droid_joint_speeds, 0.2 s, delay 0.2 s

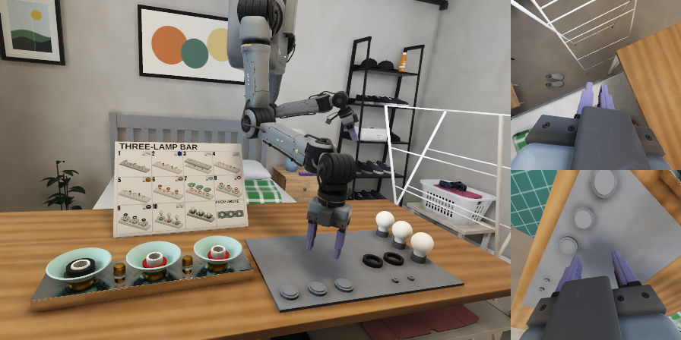R joints 2 0 40 84 19 -85 46, 327 -513 85, -1 0 -100, -97 26 1, 58. L joints -14 10 1 124 -5 -82 4, 437 301 271, 48 13 -87, -4 -98 -17, 14. Torso joints 779. Base. Camera 292 -1194 446, -22 94 -26, 97 24 8

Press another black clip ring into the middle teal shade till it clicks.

[0.36, 0.02, -0.55, -0.50, 0.23, 0.17, 0.34, 0.38, 0.00, 0.00, 0.00, 0.00, 0.00, 0.00, 0.00, 0.85, 0.000, 0.000, 0.000, 0.00]
